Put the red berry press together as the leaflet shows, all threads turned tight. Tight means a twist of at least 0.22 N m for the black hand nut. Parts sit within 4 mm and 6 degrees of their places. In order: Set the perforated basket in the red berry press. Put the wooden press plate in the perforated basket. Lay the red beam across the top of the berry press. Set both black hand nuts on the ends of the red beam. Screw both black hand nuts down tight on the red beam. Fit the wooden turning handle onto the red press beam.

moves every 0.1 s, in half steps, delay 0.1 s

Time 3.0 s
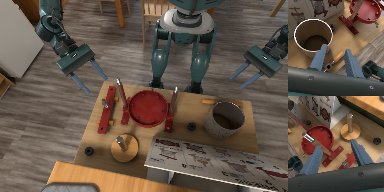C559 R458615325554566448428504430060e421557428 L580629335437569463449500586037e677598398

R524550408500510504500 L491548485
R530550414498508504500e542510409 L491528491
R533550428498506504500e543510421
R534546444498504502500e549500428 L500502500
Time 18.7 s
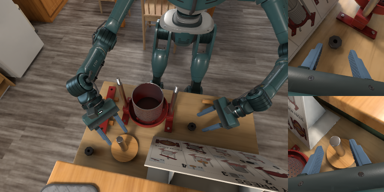C559 R474641290547569444423500436056e454621394 L554662311427568489485499599057e645623373

R515520481
R511516487
R507512491
hold
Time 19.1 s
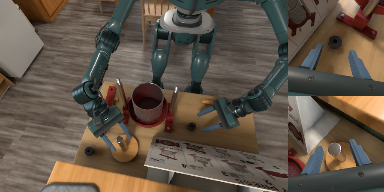C559 R477645286546569444423500436056e457621391 L554662311427568489485499599057e645623373

hold
R500500500
hold
R500500500500498500460
R500500500500498500460
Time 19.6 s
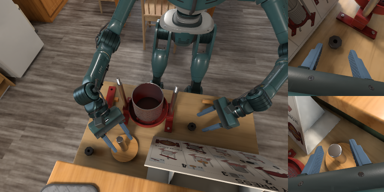C559 R477645286546569444423500436056e458621391 L554662311427568489485499599057e645623373

R500500500500500500460
R500500500500500500460
R500500500500500500467
hold
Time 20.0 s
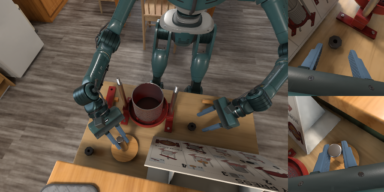C559 R477645286547569444423500436024e458621390 L554662311427568489485499599057e645623373

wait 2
R500496500
R500484500
R498462500500504498500
R498434500498508500500e496490496
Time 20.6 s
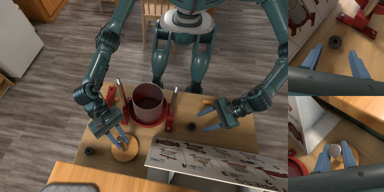C559 R477644286547569444423500436024e458621390 L554662311427568489485499599057e645623373

R500412500498512500500
R502398502500516500500
R503392508500520500500
R507390514500522500500
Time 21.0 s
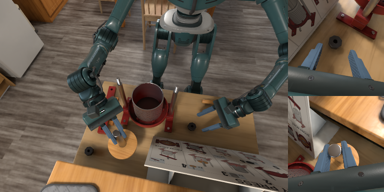C559 R477627286542568440418500443024e456617389 L554662311427568489485499599057e645623373

R513394521500522500500e495478488
R522400533498524500500e499482488
R533414544498524500500e500488494
R542432561500524500500e500496498
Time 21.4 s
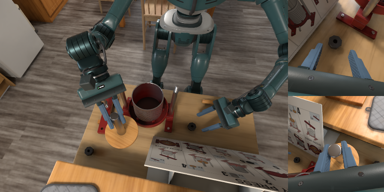C559 R480603292530568434409500459024e454612387 L554662311427568490485499599057e645623373

R551460575500522500500e502510504
R556488582500520500500e497520514
R552510585500518500500e478510524
R544520579500516500500e464498527
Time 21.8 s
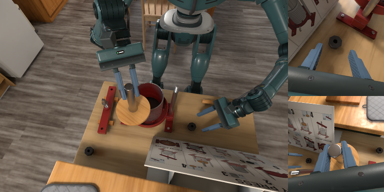C559 R491594308518568429403500475024e454613388 L554662311427568489485499599057e645623373

R535524568500510500500e466492524
R523518547502504500500e473490516
R514510527e485494509
R507504512
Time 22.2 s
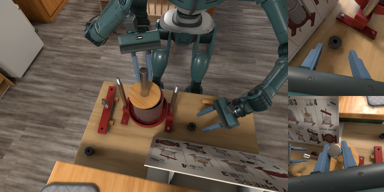C559 R499598322512568428401500483024e446612393 L554662311427568489485499599057e645623373

R502502504500500500500
hold
hold
hold
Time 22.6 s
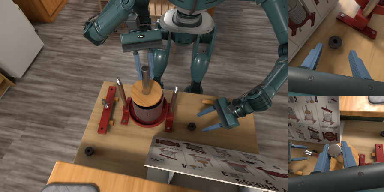C559 R500598324513568428401500483024e446611393 L554662311427568489485499599057e645623373

R502506502
R504514502
R504520502
R504524502
R502522502
